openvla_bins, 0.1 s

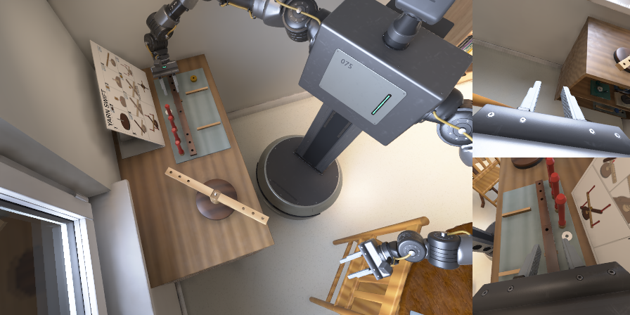R -286 -296 1235, 20 86 46, -95 29 -13, 43. L 373 369 929, -70 51 50, -40 -86 33, 41. Base. Camera 1142, 2 -37 -93

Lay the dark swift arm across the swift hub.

129 128 129 128 128 128 99 128 128 128 128 128 128 94 128 128 128
